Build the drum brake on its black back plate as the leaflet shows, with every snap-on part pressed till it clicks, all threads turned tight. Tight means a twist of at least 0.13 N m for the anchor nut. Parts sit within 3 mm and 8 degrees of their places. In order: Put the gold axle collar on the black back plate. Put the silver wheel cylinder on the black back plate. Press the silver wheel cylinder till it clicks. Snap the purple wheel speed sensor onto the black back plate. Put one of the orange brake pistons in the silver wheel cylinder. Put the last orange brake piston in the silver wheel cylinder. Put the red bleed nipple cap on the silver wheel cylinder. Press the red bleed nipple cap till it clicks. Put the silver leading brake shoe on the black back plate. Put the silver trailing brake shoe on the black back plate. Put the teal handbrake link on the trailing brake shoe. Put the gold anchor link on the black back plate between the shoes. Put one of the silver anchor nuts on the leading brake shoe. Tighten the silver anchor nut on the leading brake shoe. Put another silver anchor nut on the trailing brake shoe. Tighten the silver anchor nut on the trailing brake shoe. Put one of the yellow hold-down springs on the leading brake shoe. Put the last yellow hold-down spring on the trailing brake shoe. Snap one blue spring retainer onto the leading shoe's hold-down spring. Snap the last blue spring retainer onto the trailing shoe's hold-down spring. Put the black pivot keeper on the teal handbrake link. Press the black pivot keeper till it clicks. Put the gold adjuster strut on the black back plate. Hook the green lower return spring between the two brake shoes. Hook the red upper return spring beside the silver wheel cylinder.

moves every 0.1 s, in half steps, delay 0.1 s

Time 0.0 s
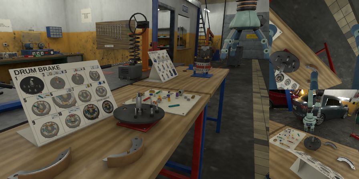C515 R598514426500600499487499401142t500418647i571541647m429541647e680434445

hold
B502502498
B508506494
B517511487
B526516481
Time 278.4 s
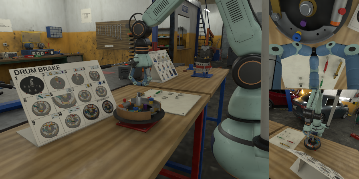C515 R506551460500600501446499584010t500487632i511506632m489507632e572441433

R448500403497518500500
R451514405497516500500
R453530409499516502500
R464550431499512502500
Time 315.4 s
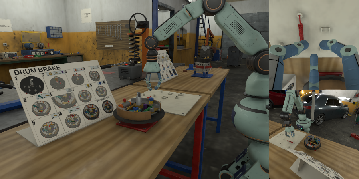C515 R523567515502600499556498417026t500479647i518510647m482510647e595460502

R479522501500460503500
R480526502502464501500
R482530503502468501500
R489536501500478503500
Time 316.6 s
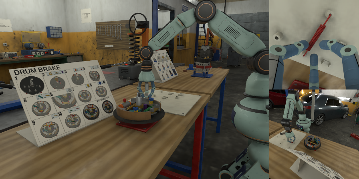C515 R516580515500600500587500450026t500479647i518510647m482510647e586469503

R500514500
R500508500500500500500
R500502500
hold
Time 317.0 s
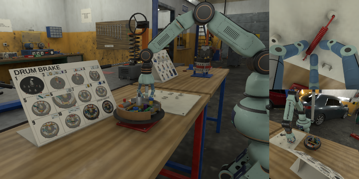C515 R516583515500600500587500450026t500479647i518510647m482510647e585470504

Rt500505500i495497500m505497500
hold
Rt500506500m505497500
Rt500506500i495497500m505497500
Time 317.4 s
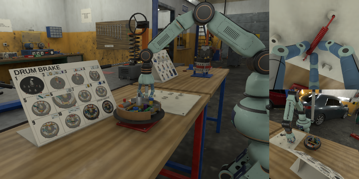C515 R516583515500600500587500450017t500483647i514508647m486508647e585470504

Rt500500499i495497500m505497500
Rt500500499i495497499m506496499
Ri494496499m507496499
Ri494496499m506496499
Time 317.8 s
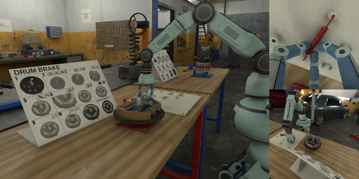C515 R516583515500600500587500450011t500482647i510506647m491506648e585470504

Rm506496499
Rt500503499i498498498m503497498
Rt500506498i495496496m506495496
Rt500510496i491493494m510493493
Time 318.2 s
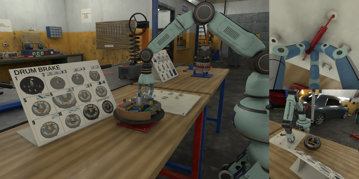C515 R516583515500600500587500450008t500482647i507505647m493505647e585470504

Rt500511495i489492493m511492492
R500492500
R500482500
R500474500m511492493
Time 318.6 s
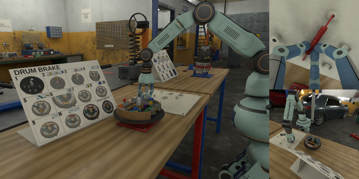C515 R516581515500600500587500450005t500483647i506505646m495505646e586469504

R500472500
R500482500
R500492500
hold
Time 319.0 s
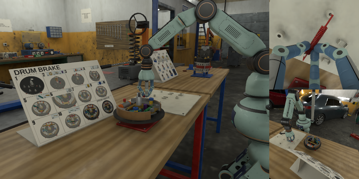C515 R516577515500600500587500450005t500483647i506505646m495505646e588468503

hold
R496484492
R492466481
R486456457
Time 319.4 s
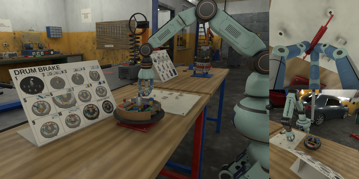C515 R515573513500600500587500450005t500483647i506505646m495505646e588466502

R478456435
R471458419503500500500
R469464412
R468470409
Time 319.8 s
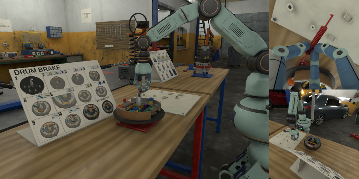C515 R510565499500600501587501450005t500483647i506505646m495505646e588465496

R468474409
R468476409500500500500
R467480408502500501500
R467482405
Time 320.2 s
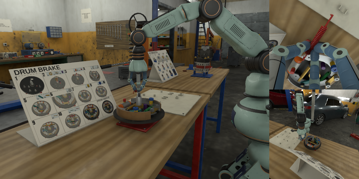C515 R502558476500600502587501450005t500483647i506505646m495505646e584469484

R468484409
R467490408500500500500
R469502412
R476522431
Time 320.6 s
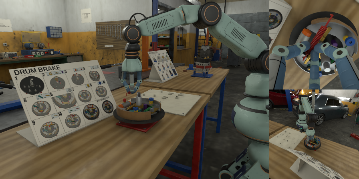C515 R496556458500600503587501450005t500483647i506505646m495505646e580475477

R486538457502500501500
R492542478
R497536495
R502522501
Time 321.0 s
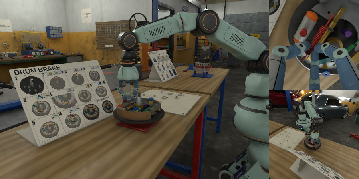C515 R493565449500600504587502450005t500483647i506505646m495505646e575485470

hold
hold
hold
R499504504493500502500
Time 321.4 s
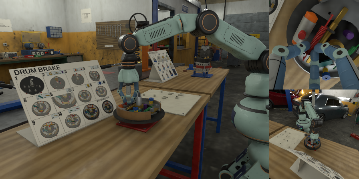C515 R494566450499600503587502450005t500483647i506505646m495505646e576485470

R499506507489500504500
R501506506492502504500
R500506500
R500508497
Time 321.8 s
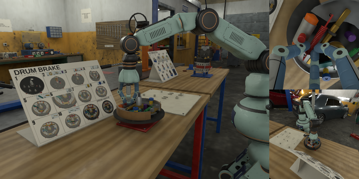C515 R493567450497600498586501450005t500483647i506505646m495505646e576483473

R500508500
hold
hold
hold
Rt500509496i491494494m509493494
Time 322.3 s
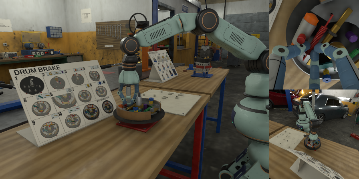C515 R493568450497600498586501450005t500483647i506504646m495505646e576483472

Rt500505497i498498497m501498497
Rt500501499i506503499m493502499
Rt500499500i509504501m490504501
Ri509504501m490504501
Ri509504502m491504502
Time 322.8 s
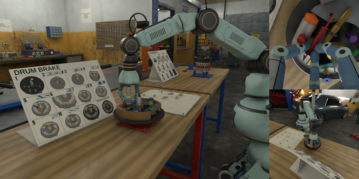C515 R493568450497600498586502450012t500483646i511506645m489506645e576483472

Ri507504502m493504501
R500502500i507504503m494504502
Ri506504503m495504502
R500504500
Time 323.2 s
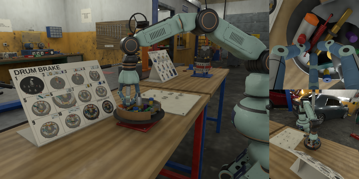C515 R493568450497600498586502450019t500483646i515507645m484508646e576483473

R500504500i505505503m497504502
R500504500
R500502500m498504502
R500496500
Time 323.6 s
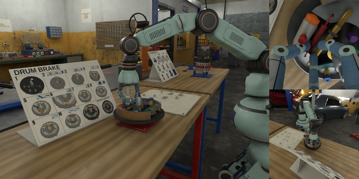C515 R493568451497600498586502450020t500483646i516508646m483509646e576483473

R501492498t500504501i497500501m504499501
R501488498t500505500i495498500m505498500
R500488500t500506500i493497499m506496499
Rt500505500i494496499m506496499
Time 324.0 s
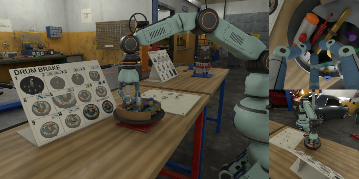C515 R493566450497600498586501450015t500487647i514508647m486509648e576482473

Rt500502499i497498498m503498498
Rt500505498i493496497m507496497
Rt500502499i498499499m502499499
Rt500505498i495497498m505497498
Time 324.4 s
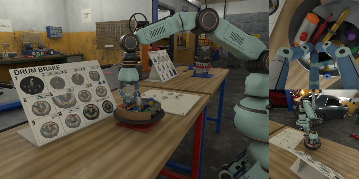C515 R493565451497600498586501450002t500491646i508505645m492505645e576482473

Rt500506497i493496496m507496496
Rt500507496i491495495m509495495
Rt500498502i501501502m499501502
Rt500501500i499500500m500499500
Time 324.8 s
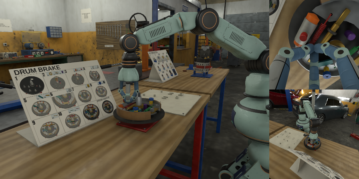C515 R493565451497600498586501450000t500493645i506504645m494504645e576482473

R500504500501498498500i499499499m501499499
R497512500501498496500t500499501i501500501m499500501
R497516500501500496500t500498500
R497512500503500497500
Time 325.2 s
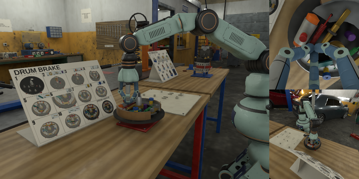C515 R493567451499600498587500450002t500491647i508505646m492505646e575485472

R500506500
R500504500
R499504502
hold
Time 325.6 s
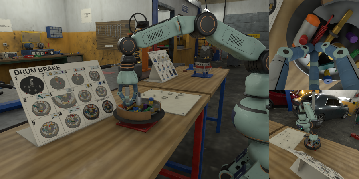C515 R493568451500600499587500450003t500490646i508505647m491505647e574486472

R497502500
Rm500499500
Ri500499499
hold
Rm500499499
R499502502
Ri500499500
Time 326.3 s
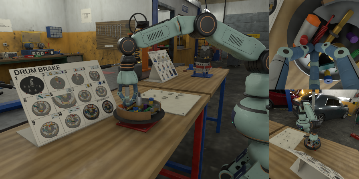C515 R492568451500600499587500450003t500490646i508505646m492506647e574487472

Rm500498500
hold
R499500502
R499498502
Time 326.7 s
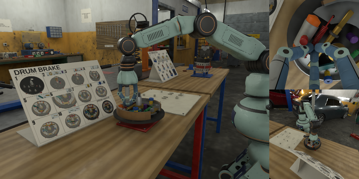C515 R492568451500600499587500450003t500490646i508505646m492506647e574487472

Ri501498501
R498492499i500499501m501498500
R498478499m501498500
R502456501i500501500m501500500
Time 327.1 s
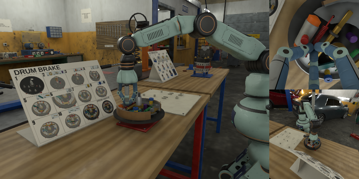C515 R492566451500600499587500450002t500490646i508504647m492504647e574486472

R505430504m500501500
R511412512t500488501i510507500m489507500
R523406522t500476501i521512500m479513500
R536410535t500474500i523513500m476514500
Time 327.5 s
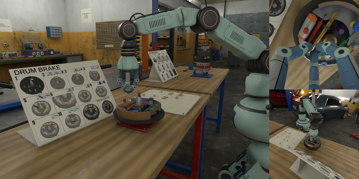C515 R495548454500600499587500450022t500479647i516509647m484509647e579478474

R546418545
R541436544
R532454534501500498500
R520474519
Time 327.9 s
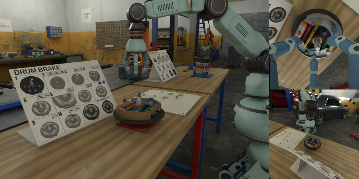C515 R504533462500600499587500450059t500462646i532518647m467519647e588465479

R508488509
hold
R498502499
hold
